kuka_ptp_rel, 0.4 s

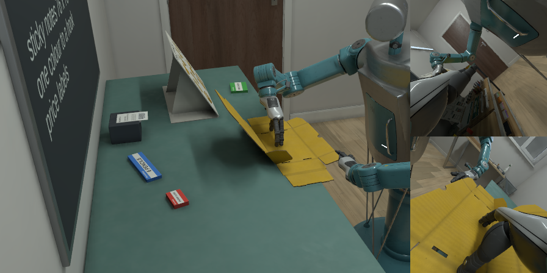R joints 74 26 -45 101 81 -87 -28, 524 -58 836, 2 1 -100, 4 100 1, 96, tips 15 -12 123, 21 106 124, 4 106 125. L joints 106 77 -125 129 -28 24 80, 363 153 752, 3 -45 -89, -7 89 -46, 28, tips 55 -104 74, 27 -143 97, 4 -152 104. Torso joints 139. Base. Camera 940 1329 1582, -11 -88 -46, -99 15 -6

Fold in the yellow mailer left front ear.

R: PTP_REL {A1 0.00, A2 -0.01, A3 0.00, A4 -0.07, A5 0.01, A6 0.01, A7 -0.05}
L: PTP_REL {A1 6.21, A2 1.76, A3 1.23, A4 2.81, A5 -11.69, A6 2.48, A7 17.07}
L: GRIP(29.4)
L: SET_middle({middle_x 0.7, middle_y -1.2, middle_z -1.8})
